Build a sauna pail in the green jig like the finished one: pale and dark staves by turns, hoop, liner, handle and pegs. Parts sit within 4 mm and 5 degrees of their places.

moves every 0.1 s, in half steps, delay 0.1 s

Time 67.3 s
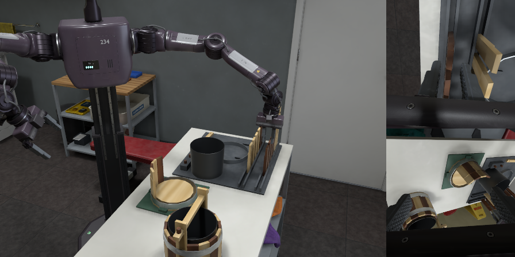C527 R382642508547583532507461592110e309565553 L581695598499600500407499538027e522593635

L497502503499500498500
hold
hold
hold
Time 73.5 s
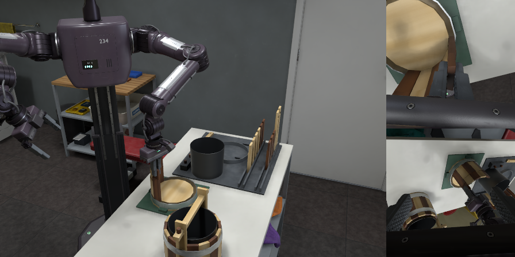C527 R382642508547582532507461592110e309564553 L461698542500600500430500429009e501595595

L499524503
L499518503
L499510504
L501504504
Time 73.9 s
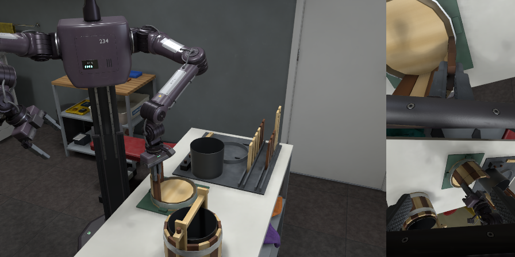C527 R382642508547582532507461592110e309564553 L461704542500600500430500429009e500598594

hold
hold
L501504502500500500519
hold
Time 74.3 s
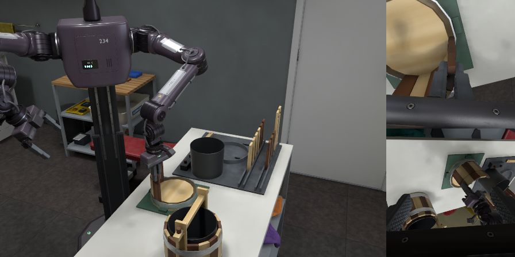C527 R382642508547582532507461592110e309564553 L461704542500600500430500429009e500598594

hold
hold
hold
hold
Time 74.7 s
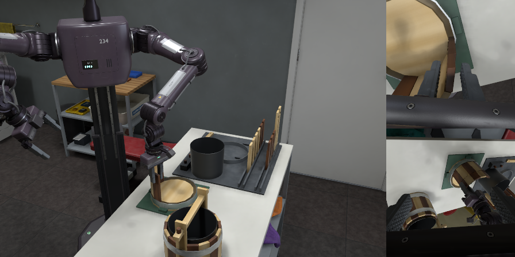C527 R382643508547582532507460592110e309565553 L461705542500600500430500429028e500599594

L501494504
L501480504
L503462503
L514448510500504500500
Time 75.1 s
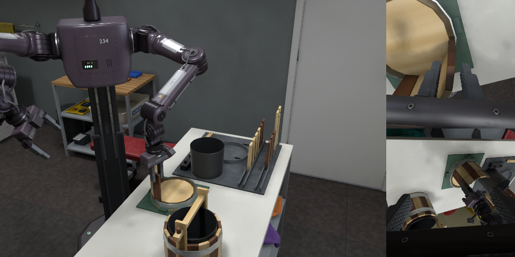C527 R381642508547582532507461592110e309564553 L461702542500600500430500429028e501597595

L535446522500510500500e527462525
L568454541500518500500
L597468557500526500500
L612480564501530502500
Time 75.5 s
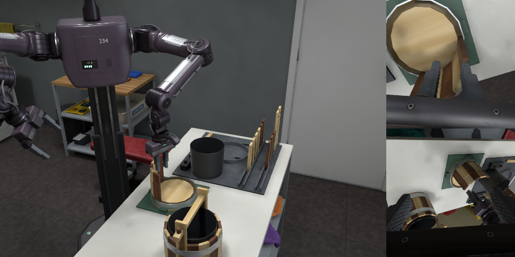C527 R381643508547582532507460592110e309564553 L472691548501600500423500437028e511589606

L614488564501530502500
L614494564500530500500
L611498562500532500500
L611498562499532498500
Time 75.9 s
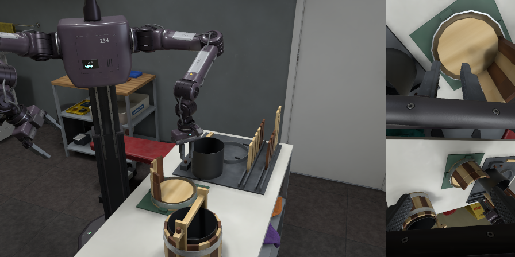C527 R382642508547583532507461592110e309564553 L494689560500600500411499453028e519587622

L609498563499530498500
L609498563500530500500
L611498562502532499500
L612500564501532497500
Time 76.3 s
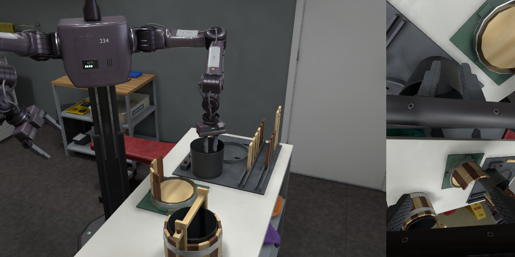C527 R382642508547582532507461592110e309564553 L519689574499600499403499475028e523587641

L611500562500530500500
L611498562500530500500
L609498563499532498500
L609498563499532498500
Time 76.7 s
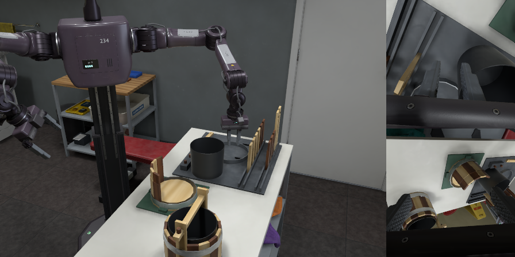C527 R382642508547583532507461592110e309564553 L544689587499600500400499498028e523588651

L609500563499532498500
L609504563502532499500
L606506560502530499500
L593512552499526498500
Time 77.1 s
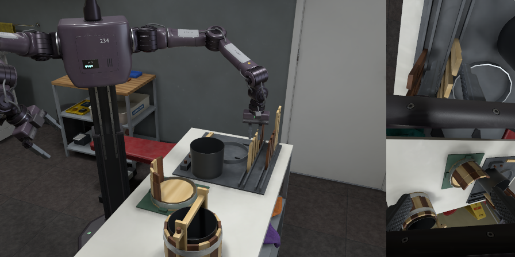C527 R382642508547583532507461592110e309564553 L569690601499600500402499522028e523589651

L573518543499522498500
L542518526499514498500
L516518511499506498500
L502510506
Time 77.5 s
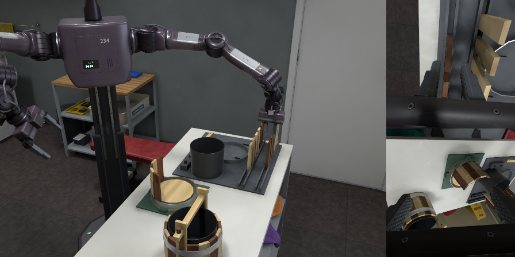C527 R382642508547583532507461592110e309564553 L586694610499600500407499537028e523593640

hold
hold
hold
hold
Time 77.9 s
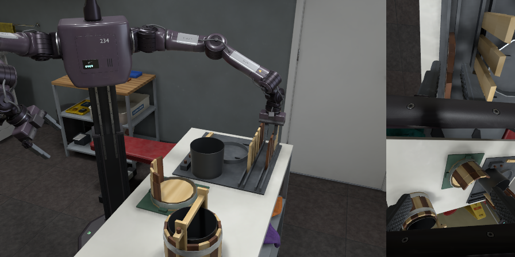C527 R382642508547583532507461592110e309564553 L586696610500600500408500538028e522595639

hold
L494498502
L492496503
hold
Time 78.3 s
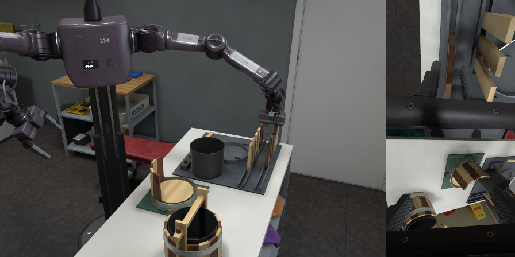C527 R382642508547583532507461592110e309564553 L586696610500600500408500538028e522595639

L494496502
hold
hold
L496522501
L496546501500500500473
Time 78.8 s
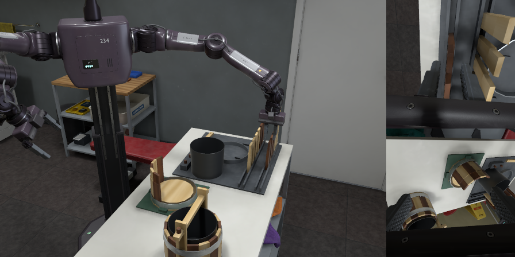C527 R382642508547583532507461592110e309564553 L586696610500600500407500538028e522594639

L496550501
L496540501
L496522501
L495504504
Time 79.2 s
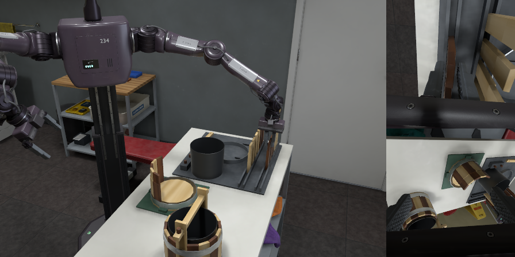C527 R382642508547583532507461592110e309564553 L586706610499600500408499538011e521601634

hold
hold
hold
hold
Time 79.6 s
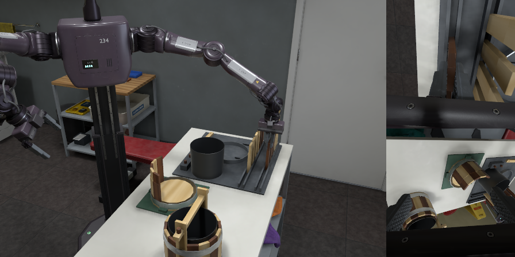C527 R382642508547583532507461592110e309564553 L586706610500600499407500538009e521602634

hold
hold
L497480503
L496458501
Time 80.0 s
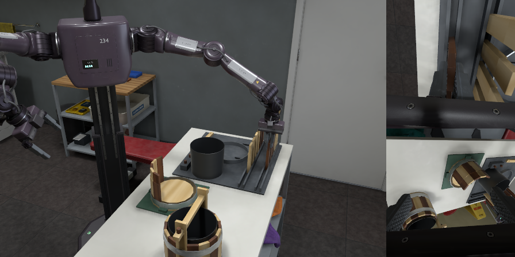C527 R382643508547583532507461592110e309564553 L586705610500600500408500538009e521601635

L490442495500496500500
L475440483500488500500
L449448454500472500500
L426460423500458500500
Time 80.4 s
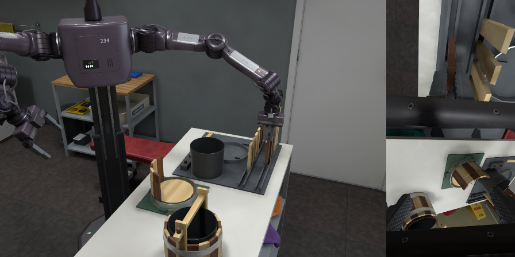C527 R382642508547583532507461592110e309564553 L583695607500600500405500531009e522594640

L414470404500450500500
L408476400500444500500
L405482398500442500500
L403484404501442502500
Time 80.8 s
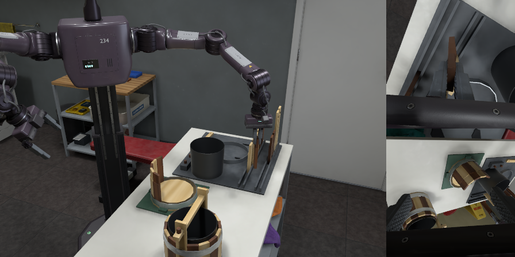C527 R382642508547583532507460592110e309564553 L564689585501600500400501492009e523591642

L398484409501442502500
L394484415500442500500e491498448
L388484421500442500500e489500447
L385482426500440500500e486500444
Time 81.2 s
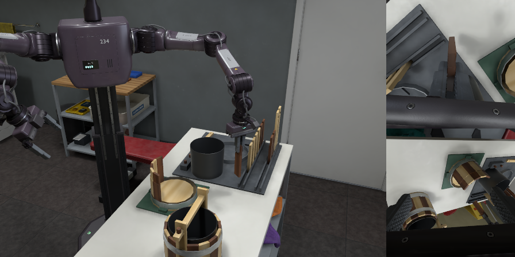C527 R382643508547583532507461592110e309565553 L542686565500600500413500451009e522591633

L381486432500440500500
L377488439498442501500
Re509502497 L373486447498442501500e477492438
L371484454500442500500e473480431
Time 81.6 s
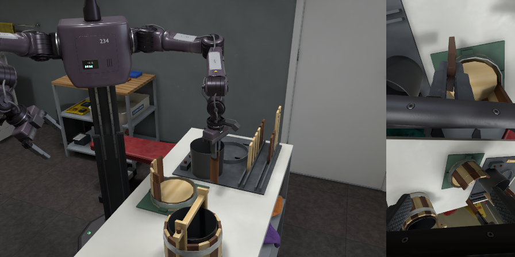C527 R382643508547583532507460592110e309564553 L516684550500600500442500418009e519591623

Re509500497 L372486456500442500500e465480425
L370494458501442502500e458488423
L382508461501446502500e452492423
L399522468500454500500e452510432
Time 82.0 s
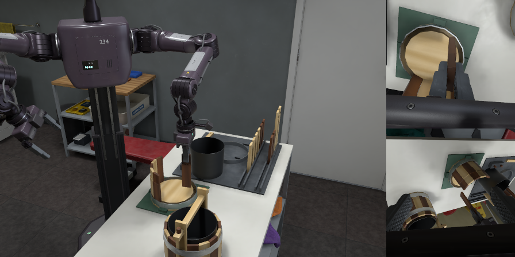C527 R382642508547583532507461592110e309564553 L485683539500600500486500401009e509587604

L437542481500472500500e462524449
L472558492498488501500
L494554502498494501500
L502538506
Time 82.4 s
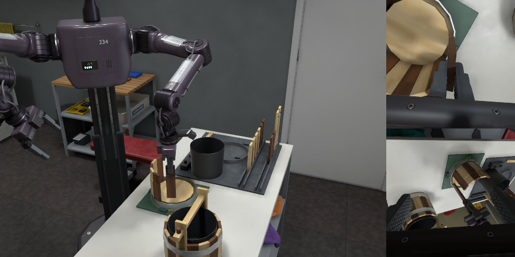C527 R381643508547582532507460592110e309564553 L475692536500600500500500400009e504591598

L503518503
L501504502
hold
hold
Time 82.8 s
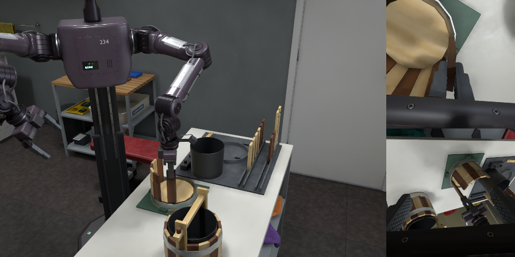C527 R382642508547583532507461592110e309564553 L476696536500600500501500400009e504594597

hold
hold
L504500505
hold
hold
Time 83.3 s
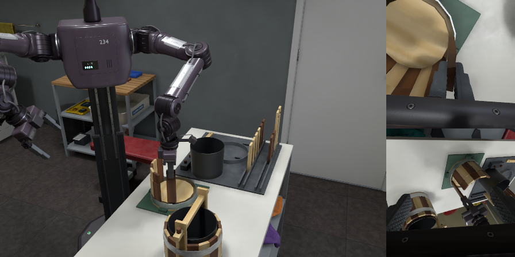C527 R382642508547582532507460592110e309564553 L476696536500600500501500400009e504594597

hold
L503502501
L504506501
L503512503
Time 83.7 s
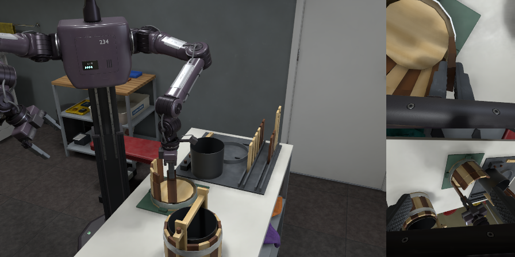C527 R382642508547582532507461592110e309564553 L477697536500600500501500400009e504594597

L501518504
L499524503
L499526503
L501524502
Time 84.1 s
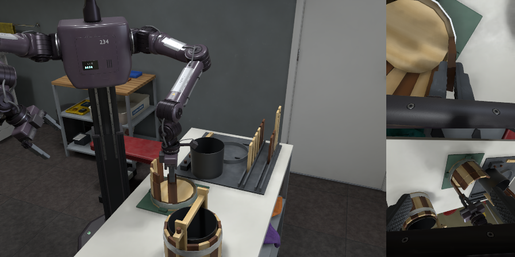C527 R382642508547582532507461592110e309564553 L477701536500600500501500400009e503596597

L501518502
L499510504
hold
hold
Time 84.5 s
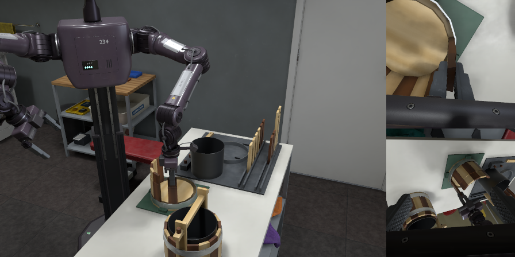C527 R381642508547582532507461592110e309564553 L477704536500600500501500400009e502598596

hold
L501504502500500500518
hold
hold
L499504504
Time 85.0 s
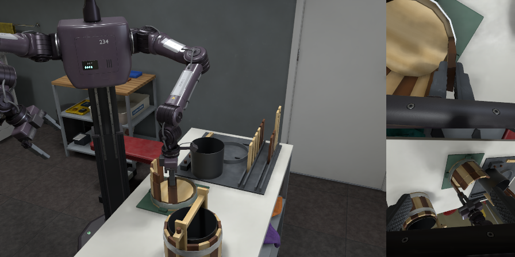C527 R381642508547582532507461592110e309564553 L477704536500600500501500400009e502598596

hold
hold
L499492503500500500500
L499478503
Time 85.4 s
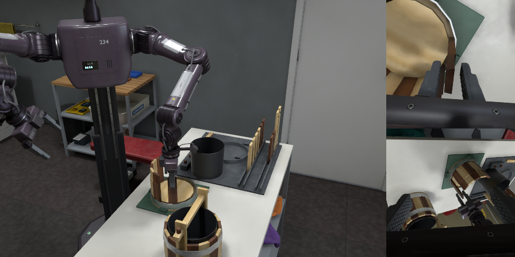C527 R382643508547582532507460592110e309564553 L477705536500600500501500400027e502598596

L501460504500502500500
L515438514500510500500
L532426527500520500500
L559434550500536500500e542452551
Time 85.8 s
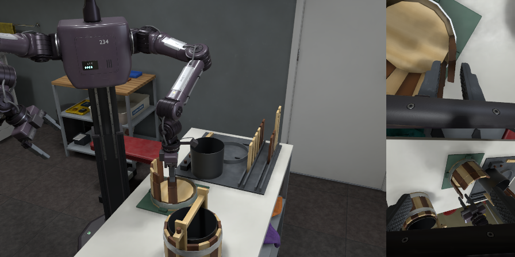C527 R381643508547582532507460592110e309564553 L479695538500600500495500400027e507592601

L584452569500554500500
L596470580501562502500
L598482581503564501500
L598490579502564499500
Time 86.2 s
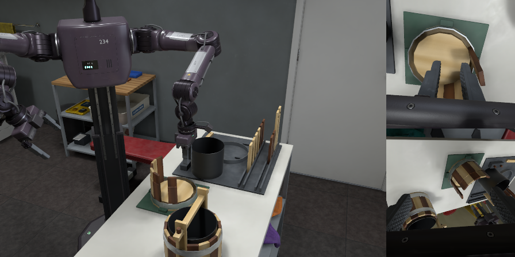C527 R382642508547582532507461592110e309564553 L497686552500600500456500410027e518585620

L598496579499566498500
L598498579500566500500
L596498582500566500500
L596498580500566500500
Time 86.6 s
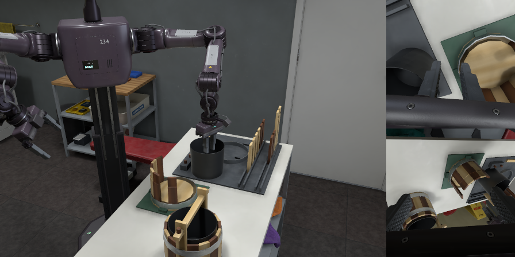C527 R382642508547582532507460592110e309564553 L519685570499600500419499442027e523585640

L598500579499566498500
L598502579499566498500
L596504582502566499500
L594510581502564499500
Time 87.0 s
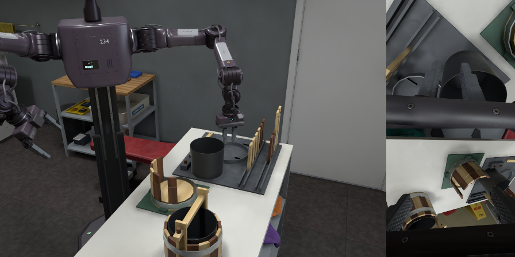C527 R382642508547583532507461592110e309564553 L539685585500600499402500482027e523587652

L592516575499562498500
L578526565499556498500
L561534551499544498500
L533534529500526500500
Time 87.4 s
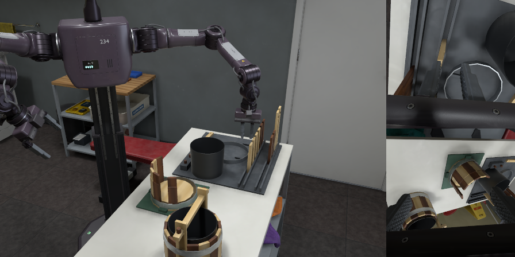C527 R382642508547583532507461592110e309564553 L559690601500600500404500527027e522589658

L510528511
L499514503499502498500
L496502501
hold
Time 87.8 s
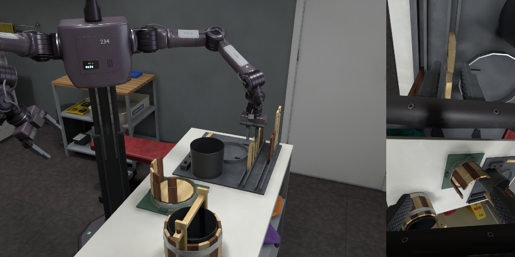C527 R382643508547583532507460592110e309564553 L564696605500600500408500538027e523590656

hold
hold
hold
L496498499
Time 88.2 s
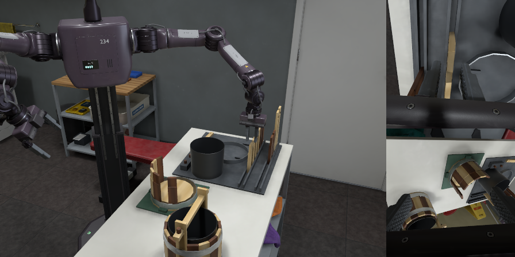C527 R382642508547583532507461592110e309564553 L564696605500600499407500538027e523590656

L493496498
hold
hold
hold
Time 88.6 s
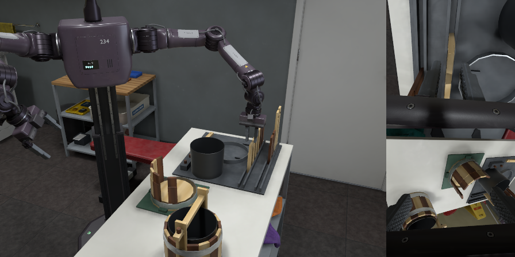C527 R382642508547583532507460592110e309564553 L563696604500600500407500538027e523590656

hold
L499522503
L499546503500500500473
L498550501e501520466
L498540501e502522474
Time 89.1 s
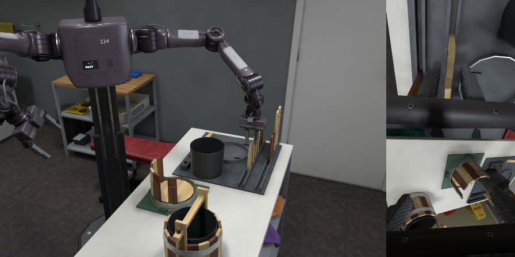C527 R382642508547583532507461592110e309564553 L563701605500600500407500538027e523591653

L497522503
hold
hold
hold
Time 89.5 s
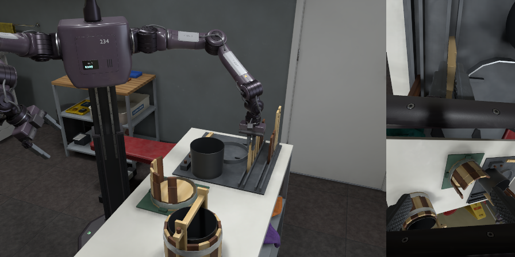C527 R382642508547583532507461592110e309564553 L564706604500600500407500538009e523593651

hold
hold
hold
L496480501
